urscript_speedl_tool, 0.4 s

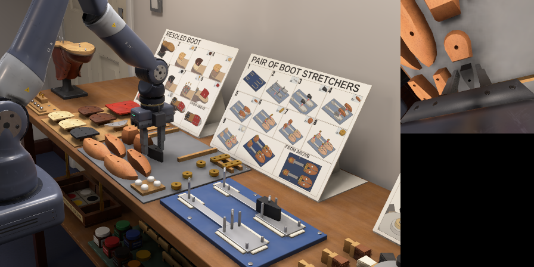R -124 551 1311, 0 100 0, 81 0 58, 41. Base. Camera 577, 1 36 93, 100 -2 0

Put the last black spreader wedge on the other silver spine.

speedl(in_tool([0.000, 0.000, 0.001, 0.00, 0.00, 0.00]), a=5)
rq_move(253)
set_base([0.000, 0.000, 0.000])
